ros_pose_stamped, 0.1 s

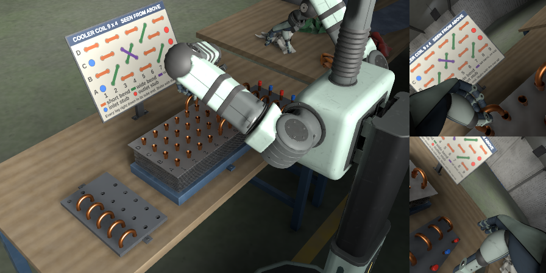R 466 -379 1116, 0 1 -100, 100 1 0, 81, tips 13 -10 103, 18 89 104, 3 90 105, -11 90 102. L 562 10 1056, 11 -20 -97, -99 1 -11, 7, tips 11 -15 106, 18 -34 96, 4 -35 93, -8 -27 57. Base. Camera -271 883 1838, 51 -59 -63, -75 -66 0
right_pose: {position: {x: 0.4657, y: -0.3792, z: 1.1160}, orientation: {x: -0.704, y: -0.710, z: -0.003, w: 0.002}}
right_gripper: {position: 0.0806}
right_thumb: {thumb_x: 0.0125, thumb_y: -0.0104, thumb_z: 0.1033}
right_index: {index_x: 0.0178, index_y: 0.0890, index_z: 0.1043}
right_middle: {middle_x: 0.0033, middle_y: 0.0896, middle_z: 0.1053}
right_ring: {ring_x: -0.0105, ring_y: 0.0899, ring_z: 0.1022}
left_pose: {position: {x: 0.5625, y: 0.0102, z: 1.0556}, orientation: {x: 0.694, y: -0.710, z: 0.111, w: 0.034}}
left_gripper: {position: 0.0069}
left_thumb: {thumb_x: 0.0106, thumb_y: -0.0152, thumb_z: 0.1058}
left_index: {index_x: 0.0179, index_y: -0.0343, index_z: 0.0964}
left_middle: {middle_x: 0.0042, middle_y: -0.0350, middle_z: 0.0933}
left_ring: {ring_x: -0.0077, ring_y: -0.0273, ring_z: 0.0567}
base: {forward: 0.0000, left: 0.0000, turn_left: 0.000}

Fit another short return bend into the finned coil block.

right_pose: {position: {x: 0.4659, y: -0.3787, z: 1.1160}, orientation: {x: -0.704, y: -0.710, z: -0.003, w: 0.001}}
left_pose: {position: {x: 0.5627, y: 0.0100, z: 1.0497}, orientation: {x: 0.692, y: -0.712, z: 0.102, w: 0.061}}
left_gripper: {position: 0.0000}
left_thumb: {thumb_x: 0.0111, thumb_y: -0.0215, thumb_z: 0.1048}
left_index: {index_x: 0.0171, index_y: -0.0337, index_z: 0.0963}
left_middle: {middle_x: 0.0042, middle_y: -0.0323, middle_z: 0.0912}
left_ring: {ring_x: -0.0077, ring_y: -0.0274, ring_z: 0.0567}
base: {forward: 0.0001, left: -0.0001, turn_left: 0.000}
